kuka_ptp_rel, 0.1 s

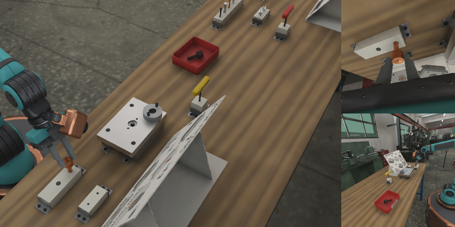R joints -14 -25 127 0 49 0, 493 110 88, 48 12 -87, -24 97 0, 27. Camera 1228 -81 1041, -55 41 -73, 58 82 2

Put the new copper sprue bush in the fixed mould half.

PTP_REL {A1 -0.26, A2 0.03, A3 -1.69, A4 0.18, A5 1.77, A6 -0.31}
GRIP(17.0)
